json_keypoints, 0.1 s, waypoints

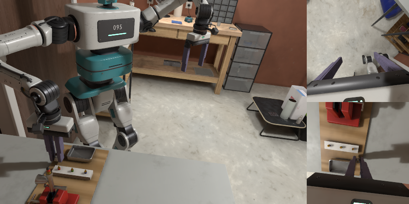R 407 -434 36, 0 0 -100, -75 -66 0, 17. L 411 272 228, 0 0 -100, 0 -100 0, 128. Camera 990 -607 629, -58 62 -52, 68 72 10
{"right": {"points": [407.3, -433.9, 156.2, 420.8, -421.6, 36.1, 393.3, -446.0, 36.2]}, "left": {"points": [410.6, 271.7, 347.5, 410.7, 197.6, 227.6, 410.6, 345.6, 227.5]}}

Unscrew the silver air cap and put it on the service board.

{"right": {"points": [407.9, -435.0, 139.5, 415.1, -427.8, 19.5, 400.3, -441.2, 19.5]}, "left": {"points": [410.3, 271.7, 347.5, 410.3, 197.7, 227.5, 410.4, 345.7, 227.5]}}
